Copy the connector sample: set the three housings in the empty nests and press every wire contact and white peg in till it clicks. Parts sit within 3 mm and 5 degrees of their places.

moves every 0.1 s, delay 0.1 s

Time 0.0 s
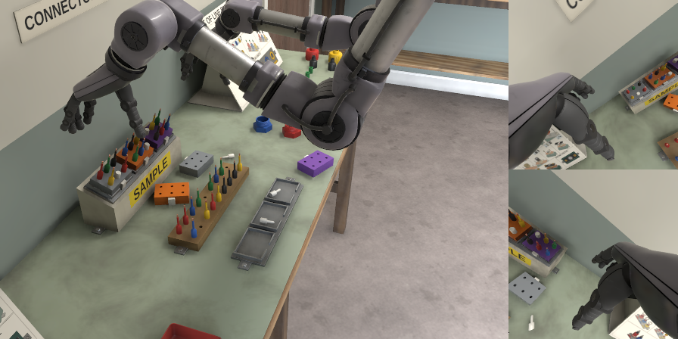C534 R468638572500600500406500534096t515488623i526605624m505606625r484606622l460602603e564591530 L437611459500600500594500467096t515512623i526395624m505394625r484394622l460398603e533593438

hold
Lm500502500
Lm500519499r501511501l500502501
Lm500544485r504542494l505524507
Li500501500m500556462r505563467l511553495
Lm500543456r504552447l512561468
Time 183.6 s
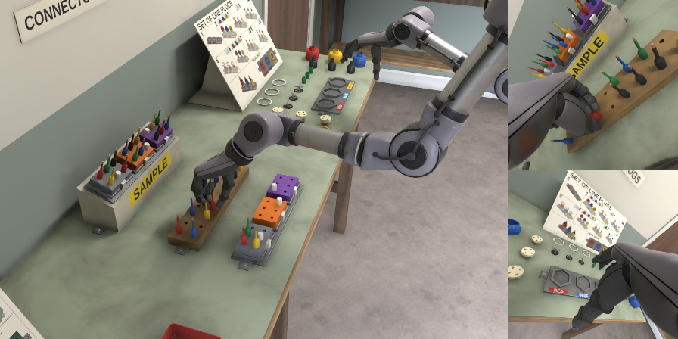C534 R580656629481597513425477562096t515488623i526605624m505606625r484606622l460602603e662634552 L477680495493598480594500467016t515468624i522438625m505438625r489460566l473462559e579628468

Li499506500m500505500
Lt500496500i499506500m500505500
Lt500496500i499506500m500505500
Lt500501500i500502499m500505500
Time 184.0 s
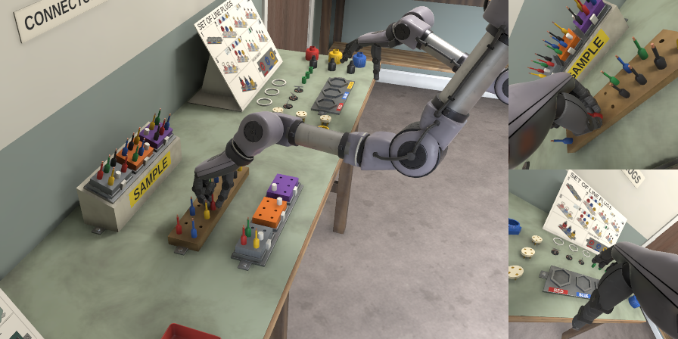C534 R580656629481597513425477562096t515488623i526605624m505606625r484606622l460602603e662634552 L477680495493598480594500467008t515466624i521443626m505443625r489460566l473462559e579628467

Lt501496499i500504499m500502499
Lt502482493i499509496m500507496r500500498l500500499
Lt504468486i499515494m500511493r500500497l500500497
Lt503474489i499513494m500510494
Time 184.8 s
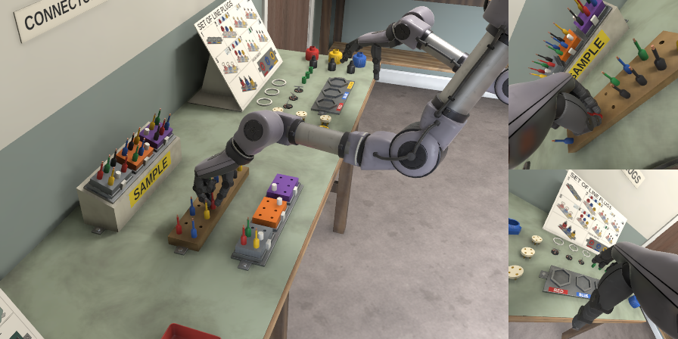C534 R580656629481597513425477562096t515488623i526605624m505606625r484606622l460602603e662634552 L477679495493598480594500467003t515463624i521446625m505445625r489460561l473462555e579628467

L506474491t503473488i499516493l500499498
L518476480500497500500m500514493r500499497l500499498
L531480469500495500500t503472487m500514492l500499498
L542486464500495500500t504469485i499518492m500516491r500499498l500499498
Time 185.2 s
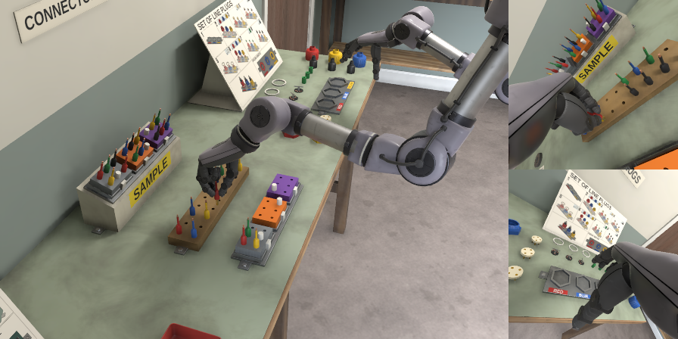C534 R580655629481597513425477562096t515488623i526605624m505606625r484606622l460602603e662634552 L484668487493598480596501471002t515462624i521446625m505445625r488459558l473461553e584629456

L547490466500496500500t504468483i498519491r500499499
L547496471r500499499l500499499
L545501476500498499500m500517490r500498499
L531509486
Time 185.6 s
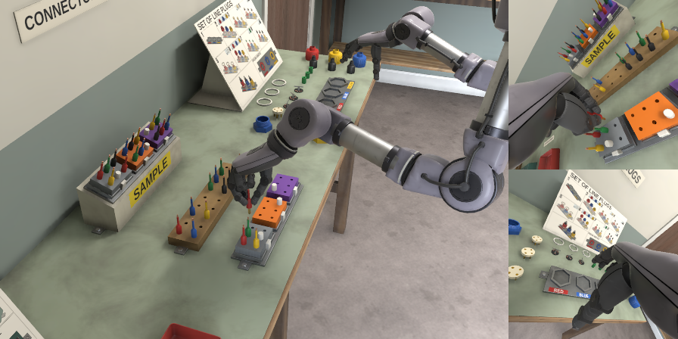C534 R580656629481597513425477562096t515488623i526605624m505606625r484606622l460602603e662634552 L501665476493598480597501474002t515462623i521446625m505444625r488458556l472460551e595629441

L515516494
L503516499
L500510500500500499500
hold
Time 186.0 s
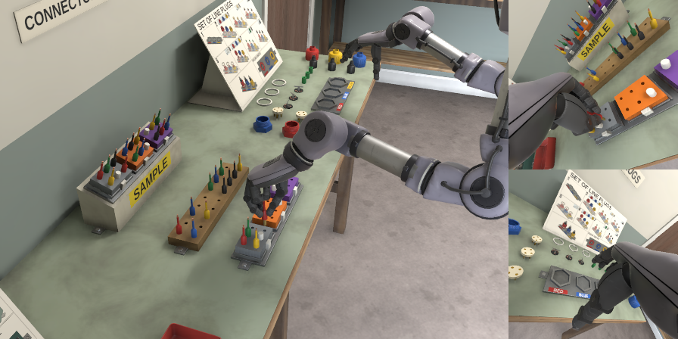C534 R580655629481597513425477562096t515488623i526605624m505606625r484606622l460602603e662634552 L507670474494598480597501475002t515462623i521446625m505444625r488457556l472460551e603628435

L500501500
hold
hold
L499504500
L499509501
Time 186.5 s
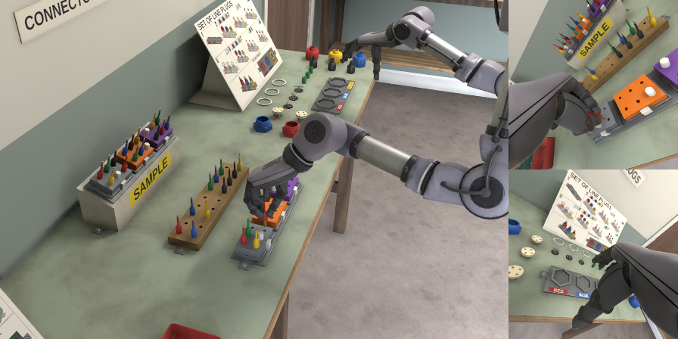C534 R580656629481597513425477562096t515488623i526605624m505606625r484606622l460602603e662634552 L507671474495598480597500475002t515462623i521446625m505444625r488457556l472460551e603628436

L499510501
L499507501
L500506500
L500505500
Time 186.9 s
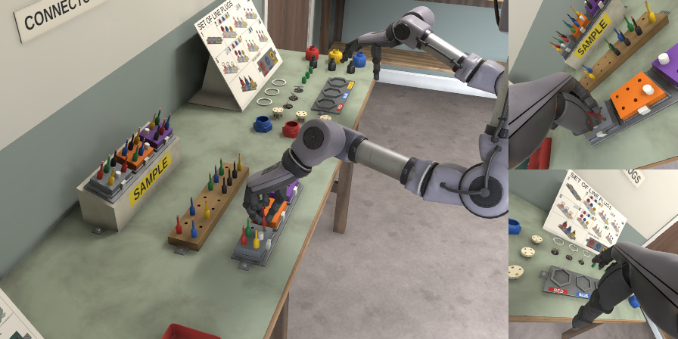C534 R580656629481597513425477562096t515488623i526605624m505606625r484606622l460602603e662634552 L506675474495598480597500475002t515462623i521446625m505444625r488457556l472460551e603629437

hold
Lt505469485
hold
hold
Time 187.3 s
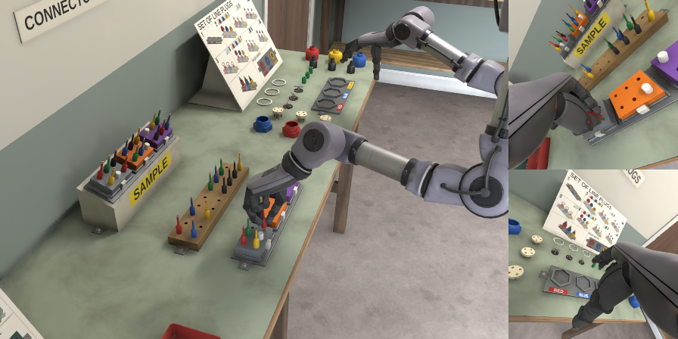C534 R580656629481597513425477562096t515488623i526605624m505606625r484606622l460602603e662634552 L506676474495598480597500475002t515462623i521446625m505445625r488457556l472460551e604629438

L500505500
L501509499
L503513499
L505513498
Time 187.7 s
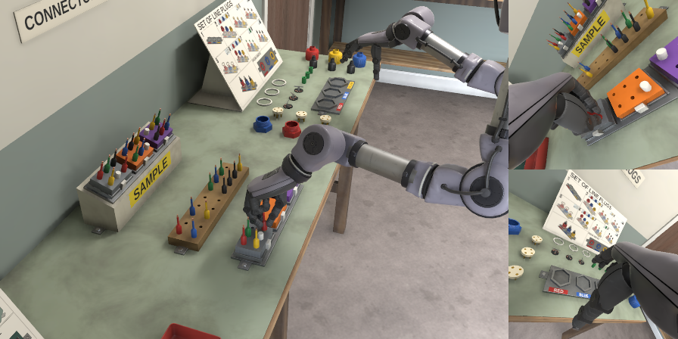C534 R580656629481597513425477562096t515488623i526605624m505606625r484606622l460602603e662634552 L507678474495598480597500475002t515462623i521446625m505445625r488457556l472460551e604629438

L506515498
L508519498
L508519498t505467483m500515492
hold
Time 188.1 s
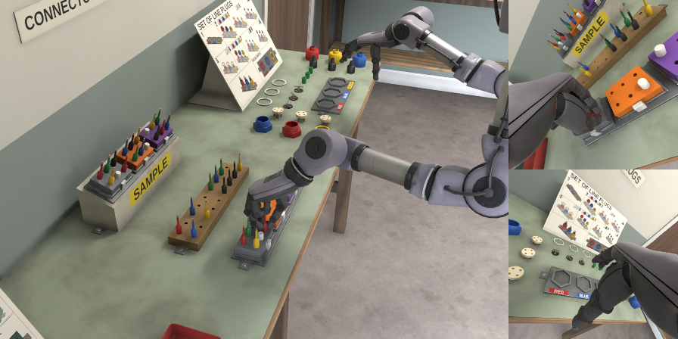C534 R579656629481597513425477562096t515488623i526605624m505606625r484606622l460602603e662633552 L507679474492598480597502475001t515463624i521448625m505445624r488457556l472460551e606629439

L508517497
hold
L507515497
L503508499
L499500500
L498497501
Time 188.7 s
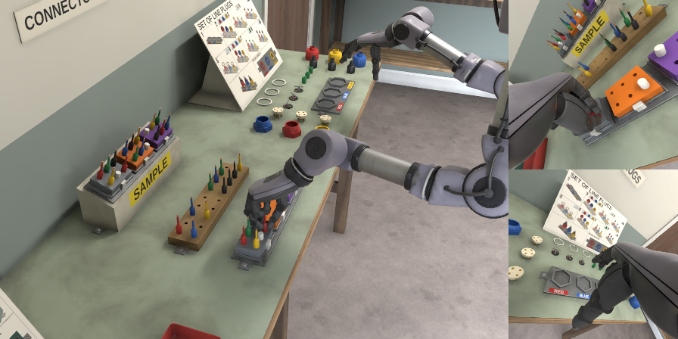C534 R580656629481597513425477562096t515488623i526605624m505606625r484606622l460602603e662634552 L507679474493598480597502475001t515463623i521448625m505445624r488457556l472460551e606630439

L499496501
L499496500
hold
L500499500
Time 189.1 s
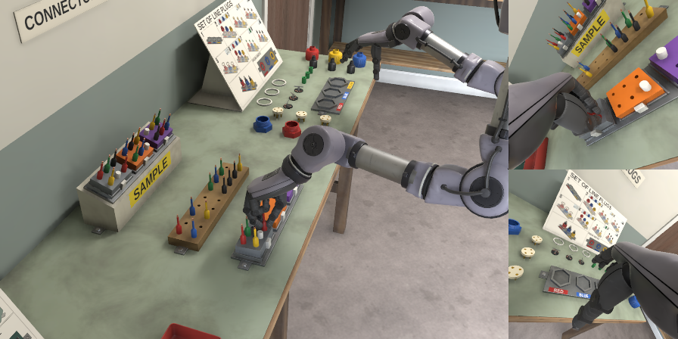C534 R580655629481597513425477562096t515488623i526605624m505606625r484606622l460602603e662634552 L506678474495598480597500475002t515463623i521447625m505445625r488457556l472460551e604629439

hold
Lt503475489i499513494m500513493
L500502501t501491497i500505498m500505498
L500504501t500501500i500499500m500499500
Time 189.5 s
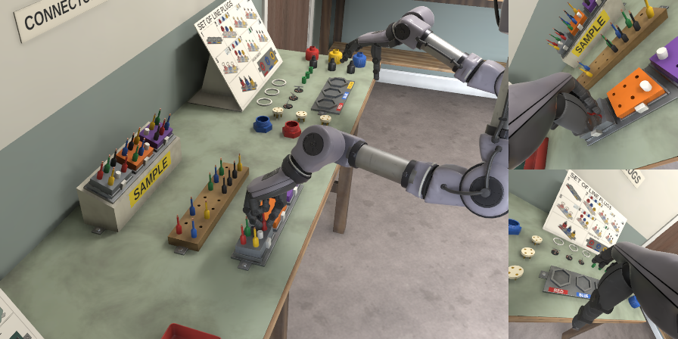C534 R580655629481597513425477562096t515488623i526605624m505606625r484606622l460602603e662634552 L506678474495598480597500475003t515463624i521447625m505444625r488457556l472460551e604629439

L500503500
Li500499500
Lt500499499i500499500m500499500
Lt500501499i500497500m500497500
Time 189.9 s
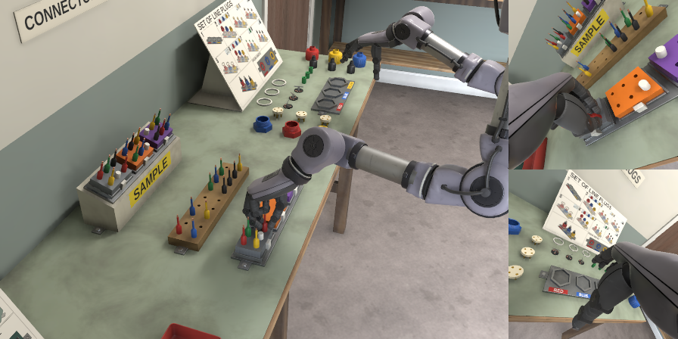C534 R580656629481597513425477562096t515488623i526605624m505606625r484606622l460602603e662634552 L506679474495598480597500475006t515466624i521446625m505443625r488457556l472460551e604629439

Lt500504500i501491500m500494500r500501503l500501502
Li501490500m500494500r500501505l500501504
Li501494500m500497500r500501505l500501504
L500499500t500500501i500499500r500501505l500501505
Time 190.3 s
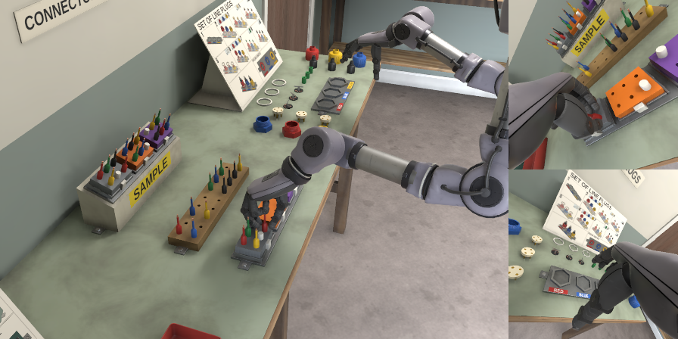C534 R580656629481597513425477562096t515488623i526605624m505606625r484606622l460602603e662634552 L506679474495598480597500475017t515469624i522437625m505437625r488458559l473461554e604629439

L500490500r500501505l500501504
L500480500r500501504l500501504
L499471500r500501503
L497468503500502500500
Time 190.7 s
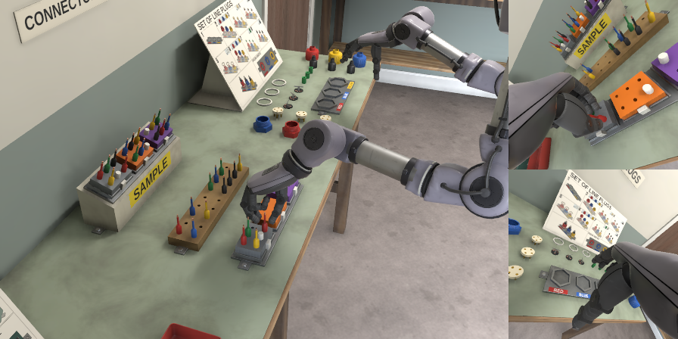C534 R580656629481597513425477562096t515488623i526605624m505606625r484606622l460602603e662634552 L506672474495598480597500475016t515469625i522438625m505437625r489459565l473462559e603628436

L487472517499510498500
L475480533499518496500
L467489546499524496500
L466495550500527498500
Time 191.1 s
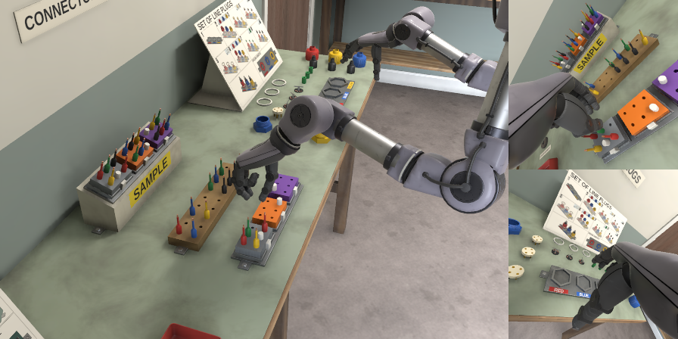C534 R580656629481597513425477562096t515488623i526605624m505606625r484606622l460602603e662634552 L500663483494598480591497459016t515469625i522438625m505437625r489460566l473462559e595628440

L469499552501527500500
L472501550502525502500
L477506545502521503500
L483511535502516503500
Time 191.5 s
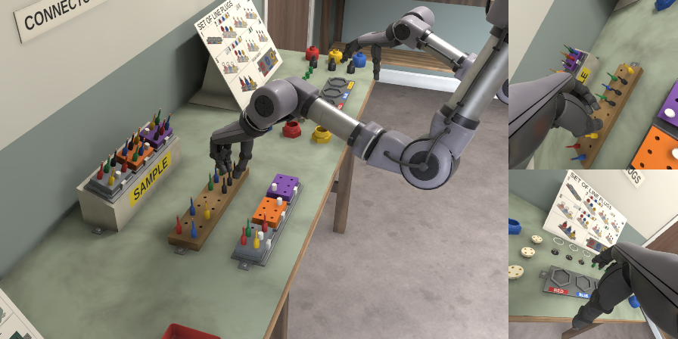C534 R580656629481597513425477562096t515488623i526605624m505606625r484606622l460602603e662634552 L487663504487598484570497429016t515469625i522438625m505437625r489460566l473462559e582629458

L492518518502508502500
L497523506501503501500
L500526500
L501526499
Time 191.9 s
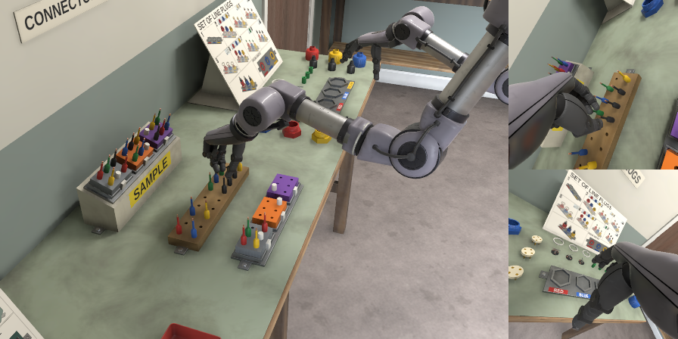C534 R580656629481597513425477562096t515488623i526605624m505606625r484606622l460602603e662634552 L483671511484598487562500422016t515469625i522438625m505437625r489460566l473462560e578628466

L501524499
L500521499
L499512500
hold
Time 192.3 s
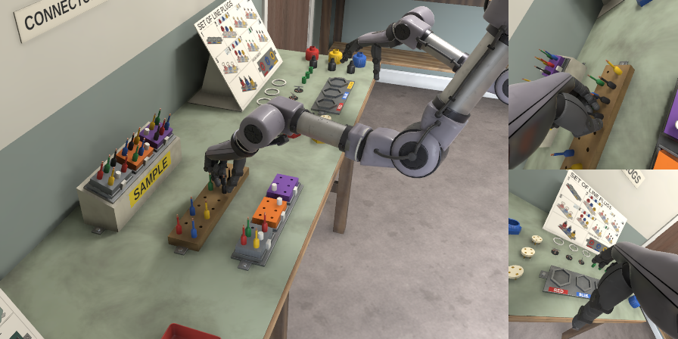C534 R580656629481597513425477562096t515488623i526605624m505606625r484606622l460602603e662634552 L483680510484598487562500422016t515469625i522438625m505437625r489460566l473462560e580628468

L500500500
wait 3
Lt500495500i500502501m500503501
Lt500494500i500504501m500504501
Lt500494500i500504500m500505500
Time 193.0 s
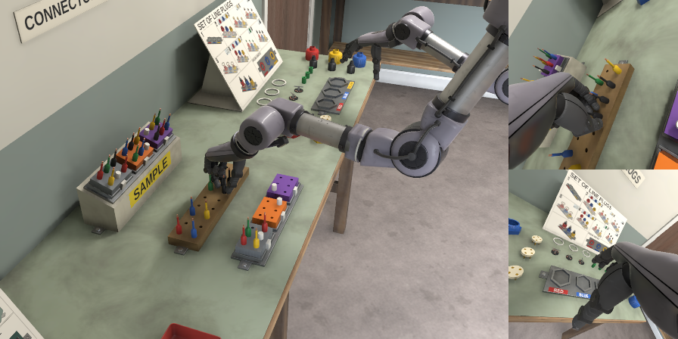C534 R580656629481597513425477562096t515488623i526605624m505606625r484606622l460602603e662634552 L483680510484598487562500422013t515467625i522438626m505439625r489460566l473462560e580628468

Lt500494500i499507500m500506500
Lt500498500i499507500m500506500
Lt501493498i500504499m500503499
Lt503478491i499509495m500508495r500500498l500500498
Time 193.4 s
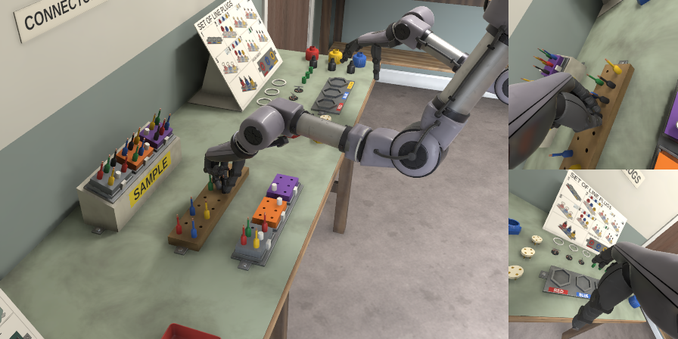C534 R580656629481597513425477562096t515488623i526605624m505606625r484606622l460602603e662634552 L483680510484598487562500422006t514464626i521443627m505443627r489460566l473462560e580628468

Lt505465482i499514492m500513491r500500497
L500496500t505463480i499517491m500516490l500500497
L500489500t505466482i498519492m500517491r500500497
L500480500t505468483i498520491m500518490r500500497l500500498
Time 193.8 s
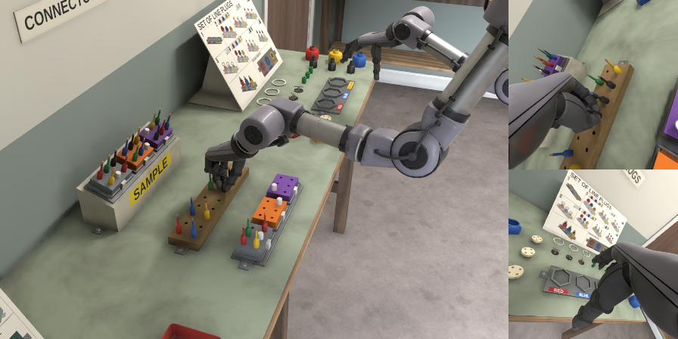C534 R580656629481597513425477562096t515488623i526605624m505606625r484606622l460602603e662634552 L483679510484598487562500422002t515459624i521442625m505443625r489460563l473462557e580628468

L499474500l500500498
L500475489500502501500r500500497l500500498
L502479471500505502500
L506486453499510502500r500499497l500499498
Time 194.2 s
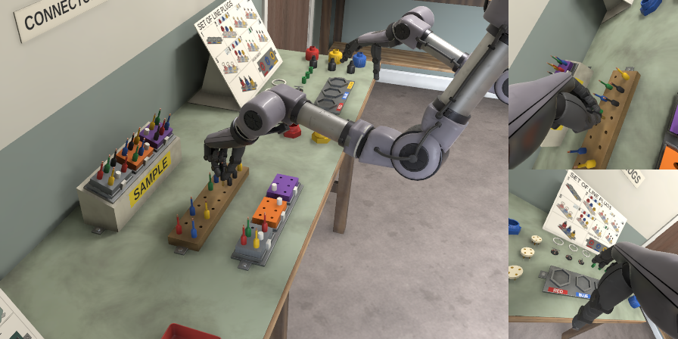C534 R580655630481597513425477562096t515488623i526605624m505606625r484606622l460602603e662634552 L483670508482598488561501421002t515460624i521442625m505443625r489460560l473462555e579628465

L511492445499514502500
L517494446500517501500
L525495450500520500500r500499499l500499498
L531496457500522498500
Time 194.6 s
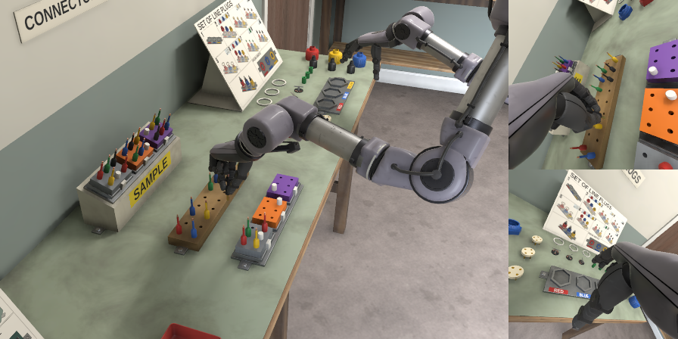C534 R580655629481597513425477562096t515488623i526605624m505606625r484606622l460602603e662634552 L489666487477597491544501410002t515460624i521442625m505443625r488459557l473461553e580622437

L534500468500521497500
L528507481501516496500r500499499l500499499
L515515492501508497500
L504516498
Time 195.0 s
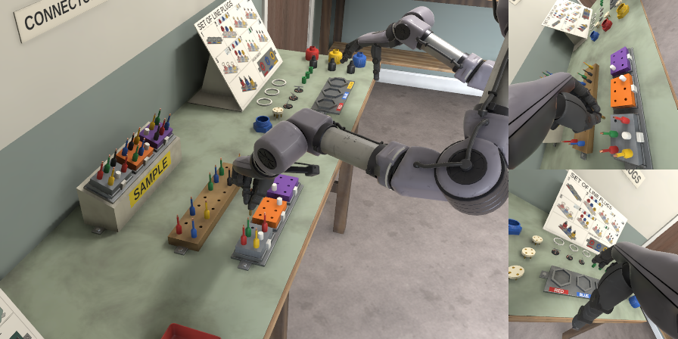C534 R580656629481597513425477562096t515488623i526605624m505606625r484606622l460602603e662634552 L501667475479598496519500402002t515460624i521442625m505443625r488458556l472460551e581606412

L500511500
L500505499
hold
hold
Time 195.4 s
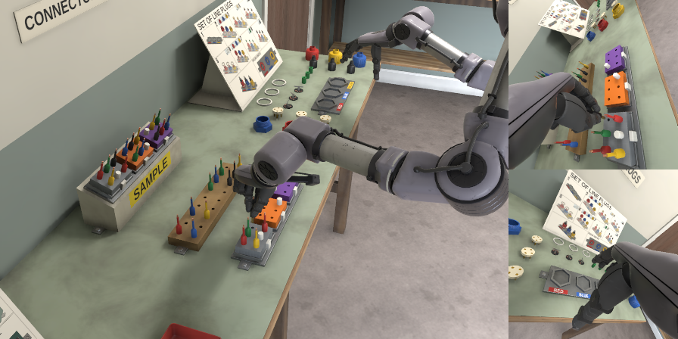C534 R580656629481597513425477562096t515488623i526605624m505606625r484606622l460602603e662634552 L501671475479598497519500402002t515460624i521442625m505443625r488457556l472460551e582608414

L500500501
hold
L500502500
L500506499
L500509499
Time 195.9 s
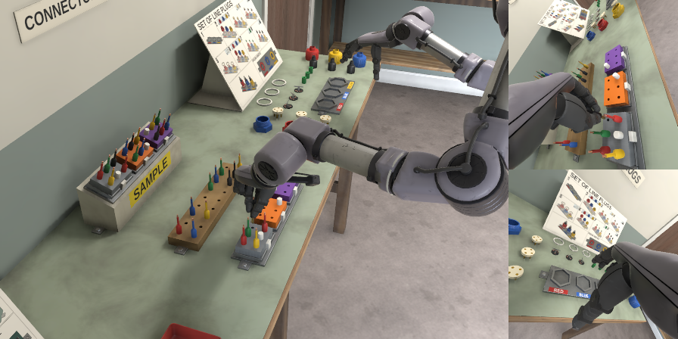C534 R580656629481597513425477562096t515488623i526605624m505606625r484606622l460602603e662634552 L501672475480598496519500402002t515460624i521442625m505443625r488457556l472460551e582608414

L499508500
L499507500
L500505500
L501504500
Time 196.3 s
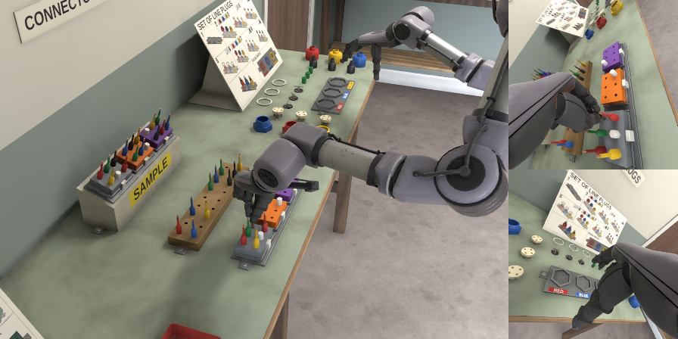C534 R580656629481597513425477562096t515488623i526605624m505606625r484606622l460602603e662634552 L501675475480598497519501402002t514460624i521442625m505443625r488457556l472460551e583610416

L500503500
hold
L500500500
hold
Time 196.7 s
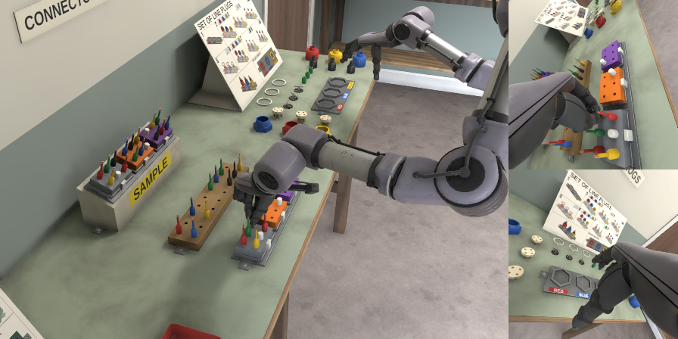C534 R580656629481597513425477562096t515488623i526605624m505606625r484606622l460602603e662634552 L501676475480598496519500402002t514460624i521442625m505443625r488457556l472460551e583611417

hold
L500504500
L501509500
L503513499
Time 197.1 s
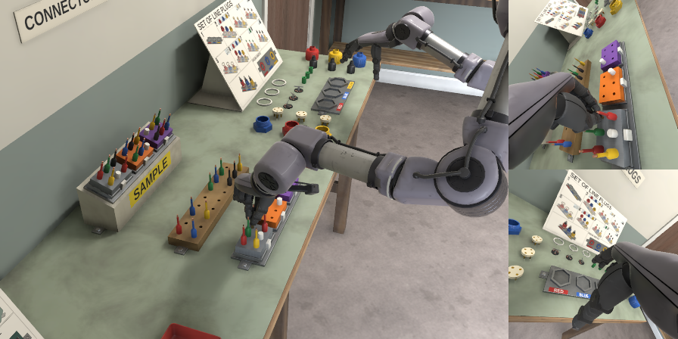C534 R580656629481597513425477562096t515488623i526605624m505606625r484606622l460602603e662634552 L501677475480598496519500402002t515460624i521442625m505443625r488457556l472460551e583611417

L504513498
L505515496
L507518496
L508518496t506466482i499518493m500516492
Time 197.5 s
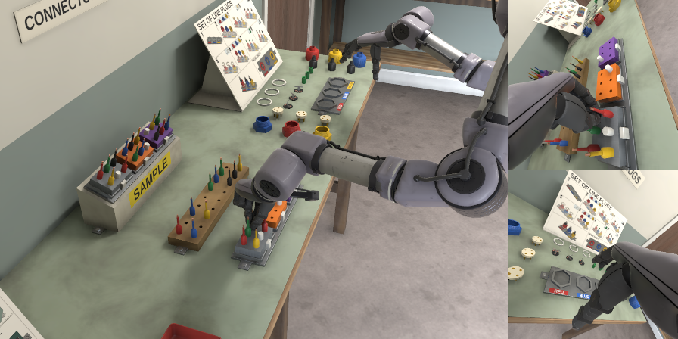C534 R579655629481597513425477562096t515488623i526605624m505606625r484606622l460602603e662633552 L501679474478598497519501402002t514460624i521444625m505444624r488457556l472460551e585613418

hold
hold
L504508500
L501500502
L500497503
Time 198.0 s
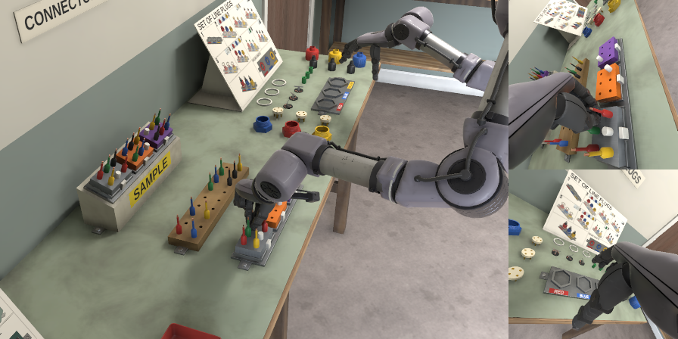C534 R579656629481597513425477562096t515488623i526605624m505606625r484606622l460602603e662634552 L501679474478598497519501402002t514460624i521444625m505443625r488457556l472460551e585612418

L500496503
hold
hold
L499498500
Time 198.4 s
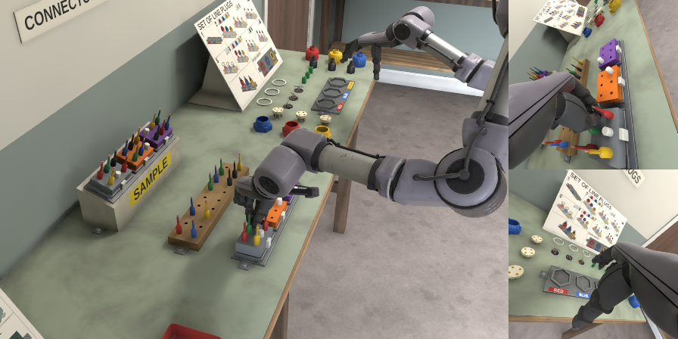C534 R580656629481597513425477562096t515488623i526605624m505606625r484606622l460602603e662634552 L501678475480598496519500402002t514460624i521444625m505443625r488457556l472460551e584613418

hold
hold
hold
L500502501t505471486i499516493m500515492
L500504501t502487495i499507497m500507497
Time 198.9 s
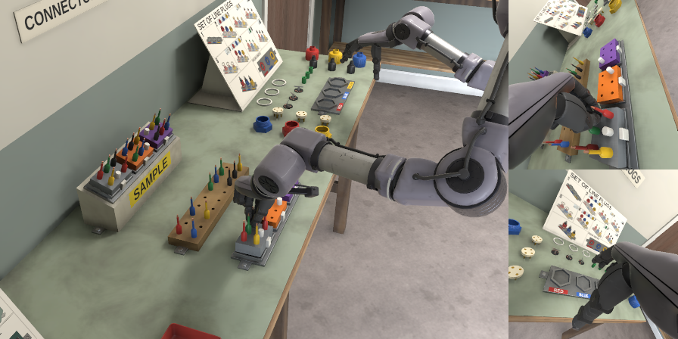C534 R580655629481597513425477562096t515488623i526605624m505606625r484606622l460602603e662634552 L501678475480598496519500402002t514460624i521443626m505443625r488457556l472460551e584612418

Lt500501500i500499500m500499500
hold
Li500499500
Lt500499499i500499500m500499500
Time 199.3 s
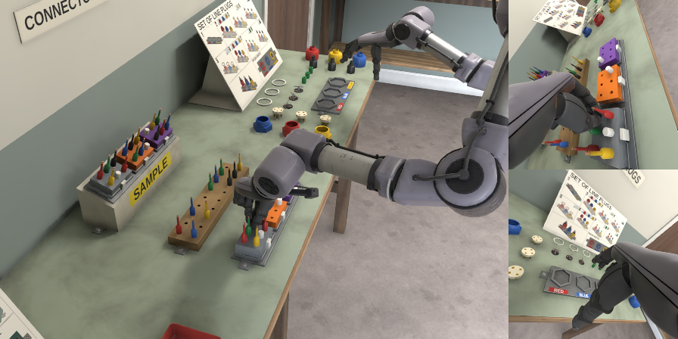C534 R580656629481597513425477562096t515488623i526605624m505606625r484606622l460602603e662634552 L501679475479598496519500402006t514463624i521442626m505442625r488457556l472460551e584613419

Lt500500499i500497500m500497500
Lt500505499i501495500m500494500r500501502l500501502
Lt501505500m500494500r500501505l500501504
Lt501505500m500498500r500501505l500501504
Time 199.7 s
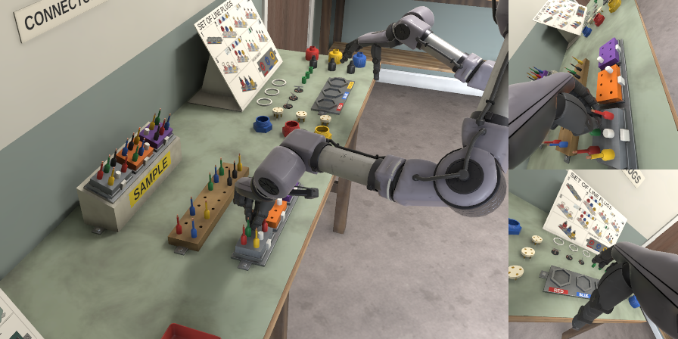C534 R580656629481597513425477562096t515488623i526605624m505606625r484606622l460602603e662634552 L501679475480598496519500402011t514466624i522440625m505439625r488457556l472460551e584613419

L500492499t501502501m500501500r500501505l500501505
L499481499r500501505l500501504
L498471499t500499500r500501505l500501504
L496466501500499501500i500501500
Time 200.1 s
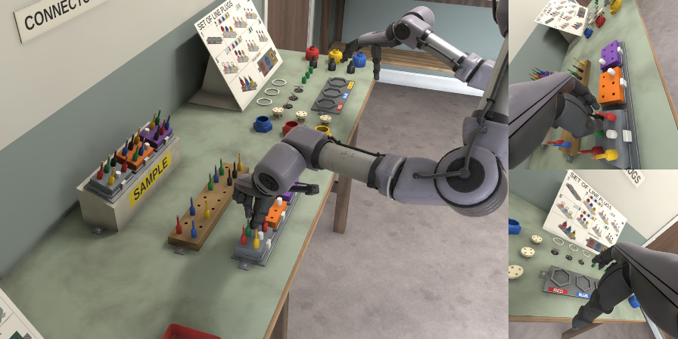C534 R580656629481597513425477562096t515488623i526605624m505606625r484606622l460602603e662634552 L501675475479598497519500402018t515470624i522437625m505437625r489459563l473462557e583611416

L481471508500491502500
L461481516500481504500
L450492530501474504500
L452499542501472502500
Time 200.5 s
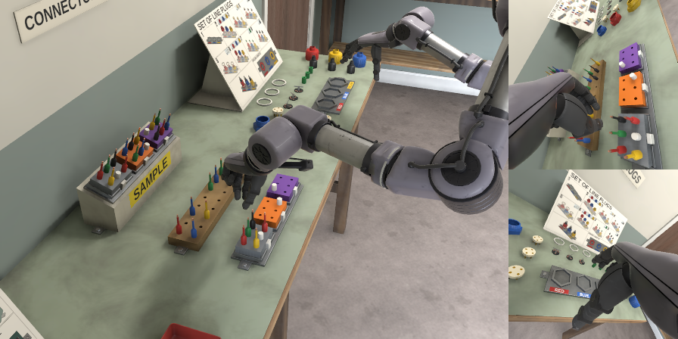C534 R580656629481597513425477563096t515488623i526605624m505606625r484606622l460602603e662634552 L493664477477597494531501405016t515469624i522438625m505437625r489460566l473462559e579610418

L463502553501474500500
L473502562500478498500
L484502564500484497500
L491503559499489497500
